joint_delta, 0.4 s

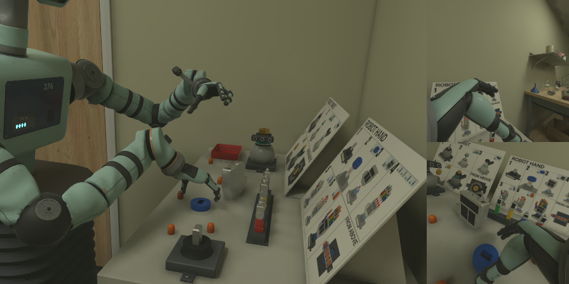R joints 58 13 -53 98 43 -90 112, 502 122 47, 0 47 -88, 100 -1 0, 81, tips 13 -8 104, 18 86 105, 3 87 105. L joints 41 54 -9 118 98 -49 55, 515 118 287, 1 -88 -47, -91 19 -37, 81, tips 13 10 103, 18 -89 104, 3 -89 105. Torso joints 189. Base. Camera 707 -669 411, -21 94 -26, 97 22 4

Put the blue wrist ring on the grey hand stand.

R489486478464456544492489t500507501i500494501m500496500 B500500500
